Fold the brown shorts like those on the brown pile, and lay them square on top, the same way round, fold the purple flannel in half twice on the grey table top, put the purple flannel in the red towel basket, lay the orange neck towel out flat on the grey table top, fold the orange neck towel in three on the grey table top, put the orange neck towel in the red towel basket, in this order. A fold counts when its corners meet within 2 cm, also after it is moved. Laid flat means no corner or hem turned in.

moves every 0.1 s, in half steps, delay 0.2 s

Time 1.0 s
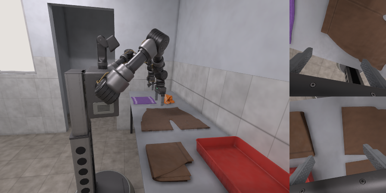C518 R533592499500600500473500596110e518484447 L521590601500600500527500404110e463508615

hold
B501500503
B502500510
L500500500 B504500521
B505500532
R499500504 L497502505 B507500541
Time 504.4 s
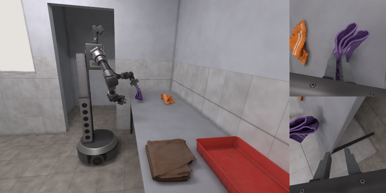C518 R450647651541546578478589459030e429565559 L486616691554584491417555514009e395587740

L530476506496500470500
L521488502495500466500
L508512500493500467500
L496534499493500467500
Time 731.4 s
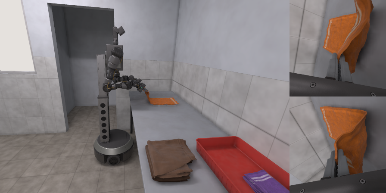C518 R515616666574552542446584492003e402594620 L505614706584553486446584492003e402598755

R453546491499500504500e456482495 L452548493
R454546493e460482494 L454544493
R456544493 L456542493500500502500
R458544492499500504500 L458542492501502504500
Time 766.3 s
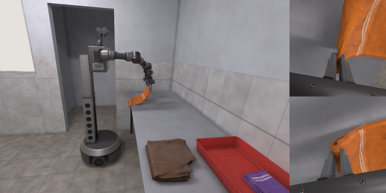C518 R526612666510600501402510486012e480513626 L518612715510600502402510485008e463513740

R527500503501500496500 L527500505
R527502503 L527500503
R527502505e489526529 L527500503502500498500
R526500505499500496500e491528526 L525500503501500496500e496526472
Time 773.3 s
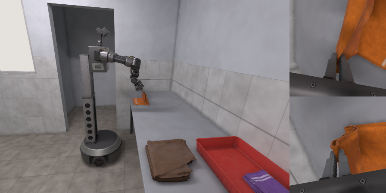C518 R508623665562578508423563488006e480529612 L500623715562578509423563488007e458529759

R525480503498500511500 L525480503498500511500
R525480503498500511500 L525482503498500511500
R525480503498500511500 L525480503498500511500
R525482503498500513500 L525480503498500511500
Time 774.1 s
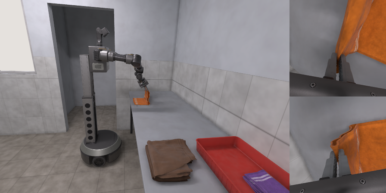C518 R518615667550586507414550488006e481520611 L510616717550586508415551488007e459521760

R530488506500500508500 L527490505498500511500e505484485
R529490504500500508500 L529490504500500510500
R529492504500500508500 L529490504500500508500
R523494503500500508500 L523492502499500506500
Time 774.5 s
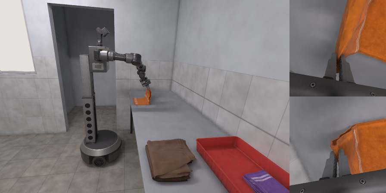C518 R523613668544590506411545487006e481518612 L516613718544590507411544487007e460518758

R515496503 L515496503499500504500
R506498501498500502500
hold
hold
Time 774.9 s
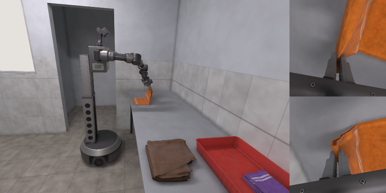C518 R527612668540591506409540487006e481517614 L520612718540591506409540487007e460517756

L500500500
hold
hold
hold
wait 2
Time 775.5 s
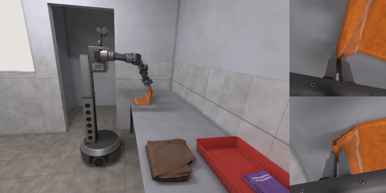C518 R527612668540592505409540487006e481517615 L520612718540591506410541487007e460517756

hold
R500502500 L500502500
R500504500 L498504500
R498510498500500498500 L498510500
R496514499 L496512499500500498500
R494516499501500496500 L494516499501500496500
R492514500501500496500 L492514500501500496500
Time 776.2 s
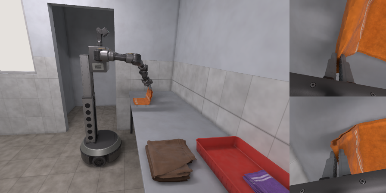C518 R527613668540591505410541487006e481518615 L520613718540591506410541487007e460518756

R487514498501500494500e500506498 L487514498501500494500
R485514497500500492500e500504492 L483514497500500492500
R483514497502498491500e500506490 L481514498502500489500
R481514496502500491500 L479512498502500489500
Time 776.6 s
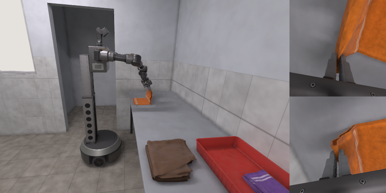C518 R526616668543590506411543487006e481520614 L519616718543590507411543487007e460520757

R481512496500500492500 L479512496502500491500
R479510498500500490500 L477512497502500491500
R479508498502500489500 L475510497502500491500
R477508497502500491500 L473510497500500492500
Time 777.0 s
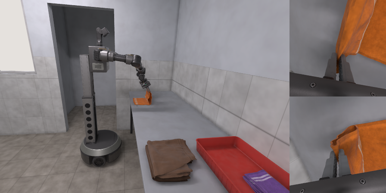C518 R522619667548587507414549488006e481522613 L515619717549587508414549488007e459522758

R477508497502500491500 L473508497500500492500
R477508497500500492500 L473508497500500490500
R477508497500500490500 L473508495502500489500
R477508497500500490500 L473508495502500491500e499512494
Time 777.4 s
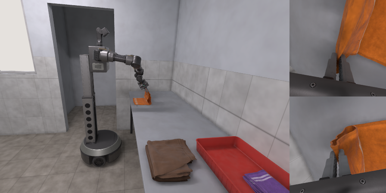C518 R518620667554584508417554488006e481524611 L510621717553584508417554488007e459525760

R475508497502500489500 L473508495502500491500e501508496
R474508495502500491500 L473508495502500491500e501510494
R476510495500500492500 L473510495500500492500
R477512497500500492500 L473510495500500492500
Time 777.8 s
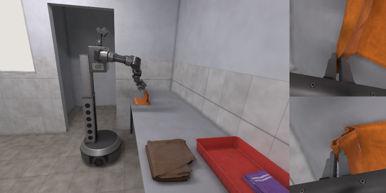C518 R514622666559580508421560488006e480526611 L505622716559580509420560489007e458527760

R477512498500500492500 L475510497500500492500
R477510497500500492500 L475512497502500491500
R477512497500500492500 L475512497502500491500
R475512497502500491500e495518507 L475512497502500491500
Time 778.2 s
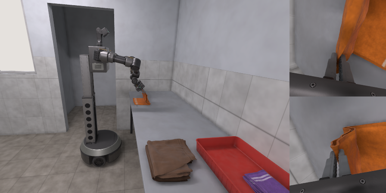C518 R509624665563577509424564489006e480530611 L499624715563577510424564489007e458530759

R477512497502500491500e496516509 L475512497500500492500
R477512497500500492500 L477512497501500494500
R481510498 L479510498501500494500
R489506498499500496500 L487506498
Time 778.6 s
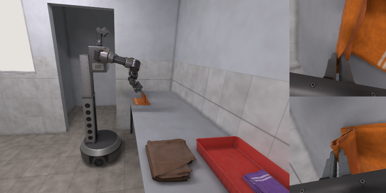C518 R505627665568573510428568490006e479533612 L495627714568573510428568490007e457534758

R496502499 L494502499
hold
hold
hold
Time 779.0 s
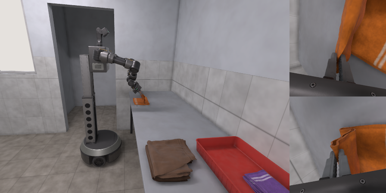C518 R502628664570571510430570489006e478536613 L492628714570571510430570490007e456538757

hold
L500500500
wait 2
R498502498 L496502499
R494502499502500498500 L494502499502500498500
R487506498501500496500 L487506498501500496500
R481508498501500494500 L483508497501500494500e496518491
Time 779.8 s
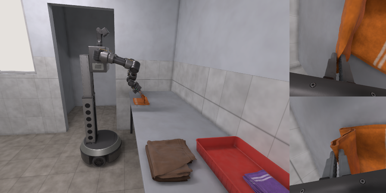C518 R502628664570571510430570489006e478536613 L492628714570571511430570490007e456538757

R479512496501500494500 L479512498501500494500e494522489
R479514496501500494500 L479512498501500494500
R481516498501500494500 L481516498501500494500
R481518498501500494500 L483516497501500494500
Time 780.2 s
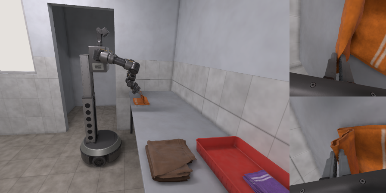C518 R499630664572569510432573490006e477540613 L489630713572569511432573490007e456541756

R483518497501500494500 L485520499501500494500
R485518497 L485518499
R483518497501500496500 L485518499501500496500
R485518497501500494500 L485518499501500496500
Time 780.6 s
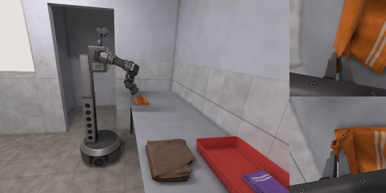C518 R495633663575566511435576490006e475544614 L485633713575566511435575491007e454546755

R483520497 L487520498501500494500
R485520497501500496500 L487520496
R485518497501500496500 L485520499501500496500
R485518497501500496500 L487518498501500496500
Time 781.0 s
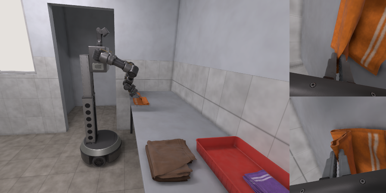C518 R492637663577563511437577491006e474548615 L483637713577563512438578491007e453549753

R484520499499500496500 L487520498501500496500
R485520499499500496500 L487520498501500496500
R485520497499500496500 L487520498
R485520497501500496500 L489520498501500496500
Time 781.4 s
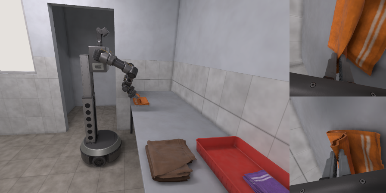C518 R490640663578561511440579491006e472552617 L480640712578561512440579492007e452553750

R485520499501500496500 L489520498
R487520498 L487520498499500496500
R487520498499500496500 L490520500
R485522497 L490520500502500498500
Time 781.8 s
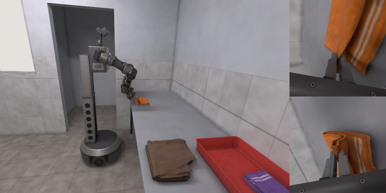C518 R487644662580559511442581491006e470555619 L478645712580559512442581492007e451556747

R485522499502500498500 L489522498502500498500
R487520498502500498500 L489520498
R491516498 L492516500500500498500
R493512497500500498500 L496510501
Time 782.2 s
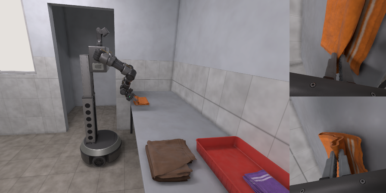C518 R484649662581557511443582492006e468558622 L476649712581557512443582492007e450558744

hold
L500502500
hold
hold
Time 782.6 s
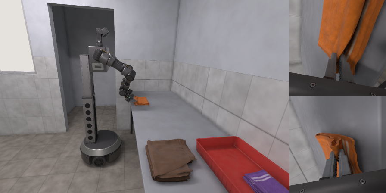C518 R483651662582556512444583492006e466560624 L475651712582557512444582492007e449560742

R498500500 L498502500
R496504499 L496504501
R494508499 L496506499500500498500
R493508497500500498500 L494508499
R491510498 L494510499502500498500
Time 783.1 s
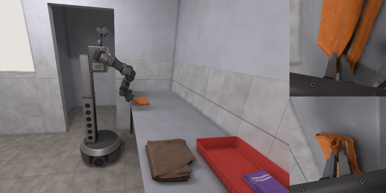C518 R482652661582556512444583492006e466560624 L475652712582557512444582492007e449560742

R491510498 L492510502
R492510500 L494510499
R493510497500500498500 L494510499
R493508497 L494508499500500498500
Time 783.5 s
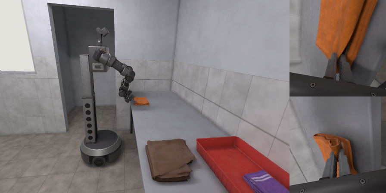C518 R481653661582556512445583492006e465562624 L474653711582555512445583493007e448562741

R494506499 L496506501
hold
hold
R500500498
